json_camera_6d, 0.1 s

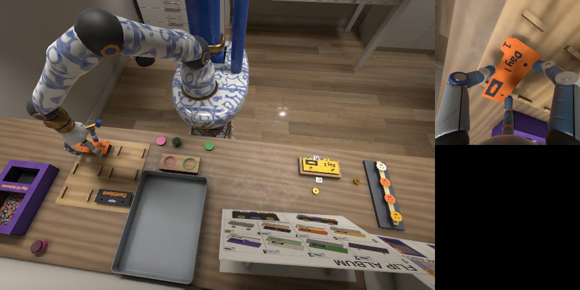R -512 8 810, 2 47 88, -11 88 -47, 79, tips 0 -33 147, 46 30 146, -46 30 147. Base. Camera 746, -2 -48 -88
{"arm": {"position": [-0.512, 0.008, 0.810], "rotation": [0.994, 0.083, -0.069, -0.106, 0.878, -0.467], "gripper": 0.079, "thumb": [0.000, -0.033, 0.147], "index": [0.046, 0.030, 0.146], "middle": [-0.046, 0.030, 0.147]}, "base": [0.000, 0.000, 0.000]}

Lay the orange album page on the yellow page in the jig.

{"arm": {"position": [-0.511, 0.007, 0.808], "rotation": [0.994, 0.083, -0.071, -0.106, 0.878, -0.467], "gripper": 0.065, "thumb": [0.000, -0.027, 0.145], "index": [0.045, 0.026, 0.146], "middle": [-0.045, 0.026, 0.147]}, "base": [0.000, 0.000, 0.000]}
